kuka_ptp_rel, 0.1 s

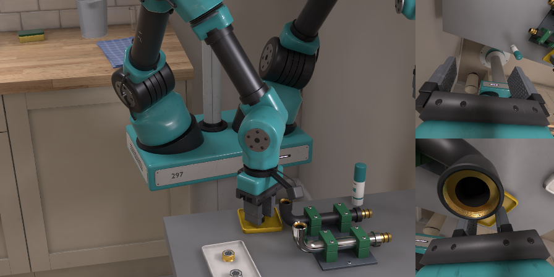R joints -20 40 121 -37 32 -156, 535 -92 23, -1 0 -100, 51 -86 0, 33. L joints -9 21 98 -22 66 19, 585 290 262, 0 0 -100, 0 -100 0, 94. Camera 1587 -550 730, -86 28 -42, 32 95 -2

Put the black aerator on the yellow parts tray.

R: PTP_REL {A1 -0.20, A2 -0.38, A3 -0.14, A4 0.60, A5 0.45, A6 -0.49}
R: GRIP(37.6)
